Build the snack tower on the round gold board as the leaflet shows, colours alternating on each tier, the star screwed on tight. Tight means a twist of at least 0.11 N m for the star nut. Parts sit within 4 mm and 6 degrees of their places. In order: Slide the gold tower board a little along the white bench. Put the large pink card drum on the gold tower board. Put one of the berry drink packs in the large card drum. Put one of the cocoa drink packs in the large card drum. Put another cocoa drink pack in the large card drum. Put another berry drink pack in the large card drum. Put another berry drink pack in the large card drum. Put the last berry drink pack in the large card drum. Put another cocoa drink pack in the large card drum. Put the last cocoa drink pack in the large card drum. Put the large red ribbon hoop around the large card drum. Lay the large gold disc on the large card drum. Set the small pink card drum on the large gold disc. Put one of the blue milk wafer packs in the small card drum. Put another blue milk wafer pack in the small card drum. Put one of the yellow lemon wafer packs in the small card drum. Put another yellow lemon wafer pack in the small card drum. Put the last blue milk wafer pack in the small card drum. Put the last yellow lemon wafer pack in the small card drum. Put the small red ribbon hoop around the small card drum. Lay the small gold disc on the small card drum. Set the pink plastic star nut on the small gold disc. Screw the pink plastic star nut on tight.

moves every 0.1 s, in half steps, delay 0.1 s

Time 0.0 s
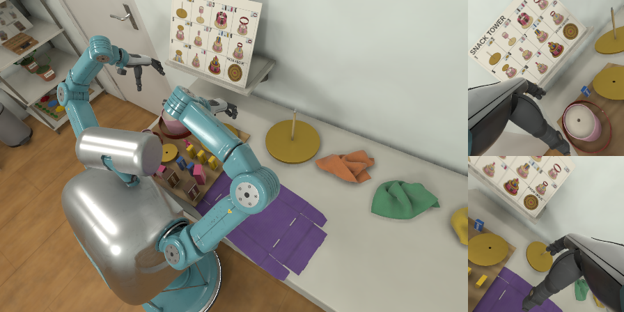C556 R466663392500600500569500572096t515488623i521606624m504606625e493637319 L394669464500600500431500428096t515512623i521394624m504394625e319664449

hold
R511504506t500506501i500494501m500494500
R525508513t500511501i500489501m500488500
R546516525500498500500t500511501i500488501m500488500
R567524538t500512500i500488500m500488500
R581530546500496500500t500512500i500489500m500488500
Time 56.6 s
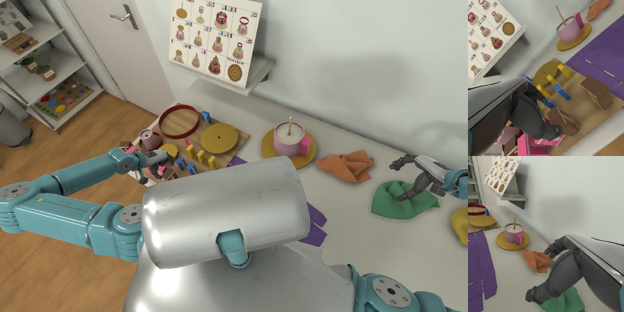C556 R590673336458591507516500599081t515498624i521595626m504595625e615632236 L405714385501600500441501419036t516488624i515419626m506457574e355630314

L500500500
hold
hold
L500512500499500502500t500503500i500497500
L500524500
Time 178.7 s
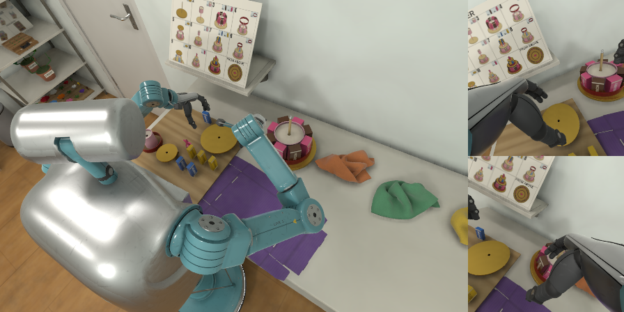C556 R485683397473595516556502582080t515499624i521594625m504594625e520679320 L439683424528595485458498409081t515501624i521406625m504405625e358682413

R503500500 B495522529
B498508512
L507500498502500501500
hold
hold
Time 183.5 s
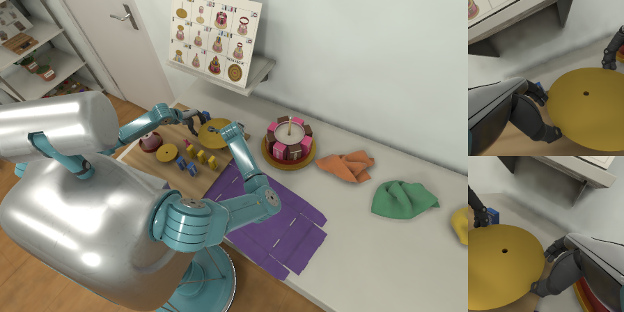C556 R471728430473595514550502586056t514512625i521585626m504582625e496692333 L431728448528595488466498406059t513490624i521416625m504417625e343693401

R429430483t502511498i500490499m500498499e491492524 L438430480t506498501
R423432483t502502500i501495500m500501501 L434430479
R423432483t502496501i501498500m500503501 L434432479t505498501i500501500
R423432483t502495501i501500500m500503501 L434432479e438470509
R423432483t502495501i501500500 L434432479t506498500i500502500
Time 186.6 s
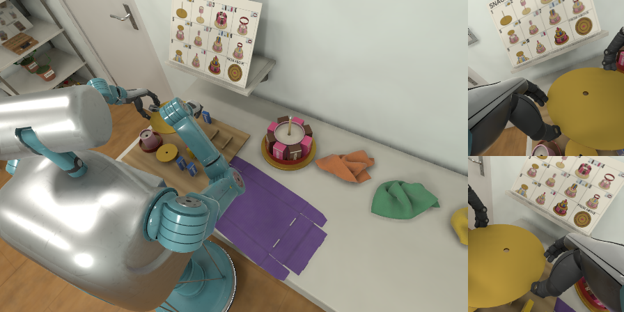C556 R434686420473595514550502586056t514512624i520584625m504583625e470687348 L395686438528595488466498406055t513487624i520419625m504417625e312676401

B501468490
B501458487
B500450485
B500444483
B500439481
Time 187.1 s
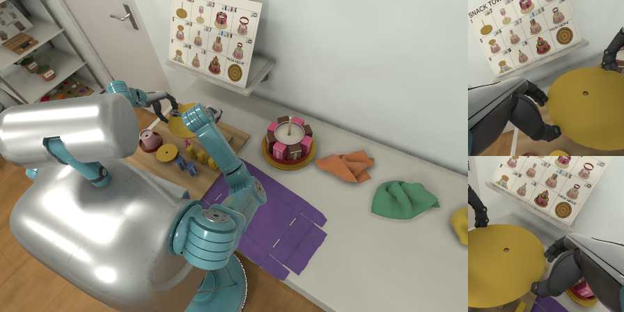C556 R455686410473595515554502584056t514512624i520584625m504583625e489687337 L417686430528595487462498407055t513488624i520419625m504417625e333676396

B500437481
B501437481
B501439481
B500442482
B500448484
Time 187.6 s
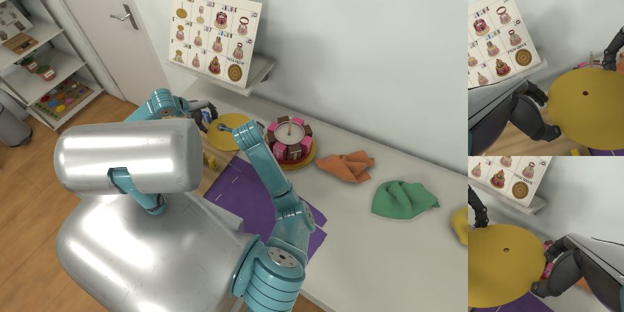C556 R494686390474595517560502580056t514512624i520584625m504583625e522687315 L458686413526595485456498410055t513488624i520419625m504417625e371676386

B500456486
B500465489
B500475492
B501486495
hold
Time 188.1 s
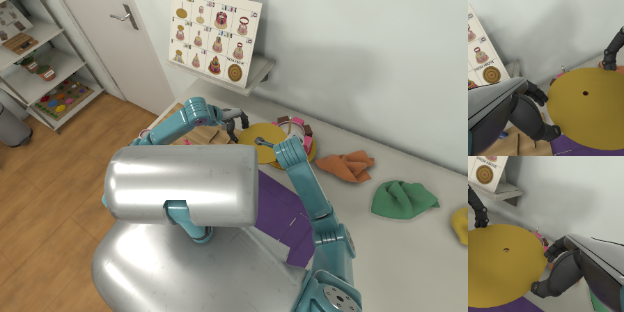C556 R519686375475595519564502577056t514512624i520584625m504583625e543687299 L484686399525595484451498413055t514488624i520419625m504417625e395676377

hold
hold
R497500500
hold
hold
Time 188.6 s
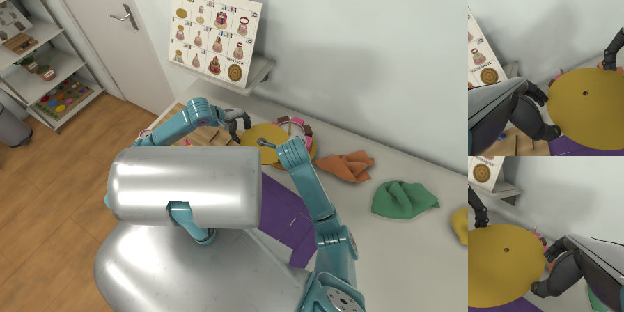C556 R520686375475595519564502577056t513512624i520584625m504583625e544687298 L484686399526595484451498413055t514488624i520419625m504417625e397676377

hold
hold
R508500515e515488507 L515500513
R522500533e531474513 L529502531
R538502552e544458519 L543502549
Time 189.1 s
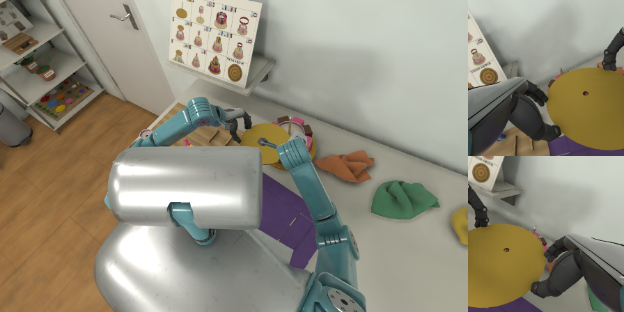C556 R521686376476595519564502577056t514512624i520584625m504583625e545686299 L485686400526595484451498413055t514488624i520419625m504417625e398676377

R546502564e550448521 L553502562
R551502571500500500500e553438523 L559502567
R552500572e539438525 L559502570
R554500573e518450525 L559502570500502497500
R553500570 L558502568
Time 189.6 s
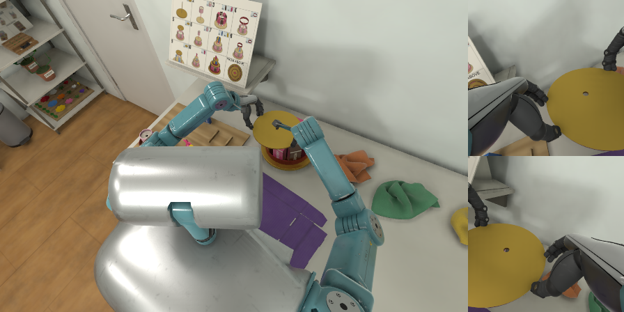C556 R533687392476596517565502576056t514512624i520584625m504583625e557673304 L498687417525595483451498413056t513488624i520419625m504417625e412674382

R552502569502500501500 L557502566
R547504565 L554506563
R531514547 L540516543
R514522524 L521522522
R502516510 L508516506
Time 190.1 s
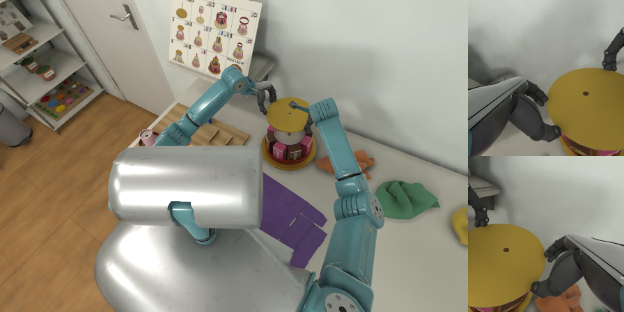C556 R546689408476595517565503576057t514512624i520584625m504583625e555663312 L511689433526595482450497413056t514488624i520418625m504417625e428669386

hold
hold
L504500498
hold
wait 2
R496504502 L504504498
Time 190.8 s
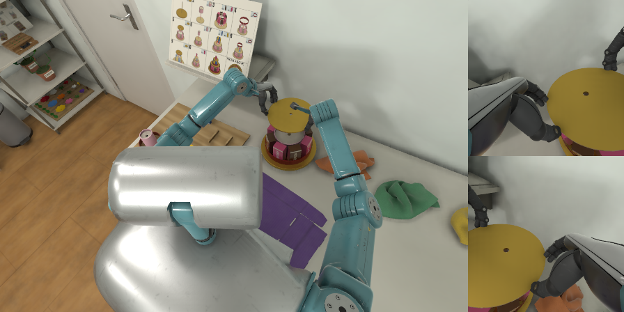C556 R547691409476595518565502576057t514512624i520584625m504583625e554664312 L512691434526595483450498413056t514488624i520418625m504417625e428670385

R497510503 L504510498
R497514503 L504514498
R497514500 L503514497
R496514499 L503514497
R496512502 L503512497
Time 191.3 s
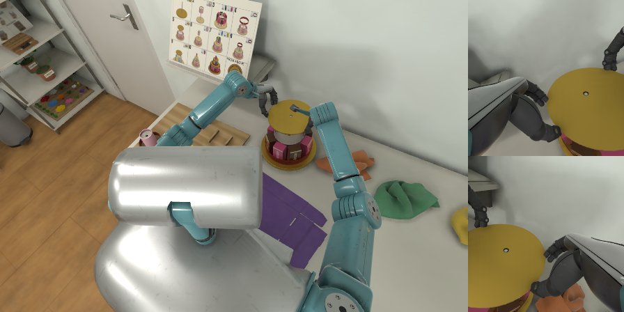C556 R547694409476595518565502576057t514512624i520584625m504583625e554665311 L512694434526595483450498413056t514488624i520418625m504417625e428671385

R496506502 L504508498
R496502502
hold
L503498497
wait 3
R494500501501498498500 L503502497
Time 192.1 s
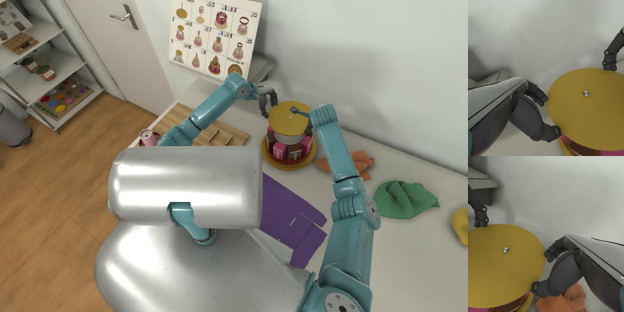C556 R547695410476595518565502576057t514512624i520584625m504583625e553666311 L512696434526595483450498413056t514488624i520418625m504417625e428672384

R494502501
R496504499 L503504497501502498500
R497504500 L503504497
R496502502
hold
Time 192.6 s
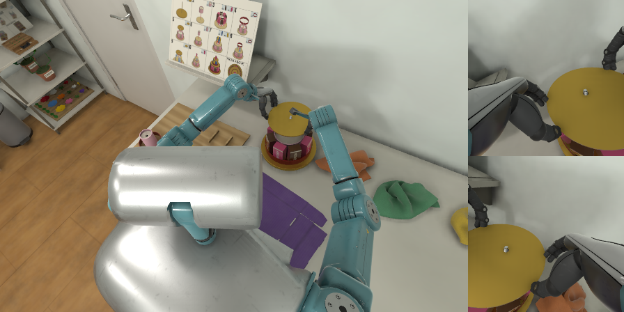C556 R547696409477595518565501576057t514512624i520584625m504583625e554666311 L512697434526595483450499414056t514488624i520418625m504417625e428672384

Li501499500
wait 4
R496520502 L504518498
R496540502 L504538498
R494550501 L503550497
R496550502502500501500 L503550497
